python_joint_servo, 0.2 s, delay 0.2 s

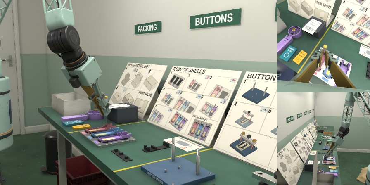R joints 67 43 125 73 36 -159, 450 -496 900, 52 22 -82, 38 -93 -1, 11. Torso joints 160. Camera -4 -1573 1142, 49 86 -15, 87 -50 0
arm.servo_j([1.169, 0.758, 2.176, 1.280, 0.635, -2.769])
arm.gripper.move(0.011)
torso.move(0.160)

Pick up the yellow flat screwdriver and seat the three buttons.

arm.servo_j([1.170, 0.779, 2.174, 1.304, 0.631, -2.798])
arm.gripper.move(0.000)
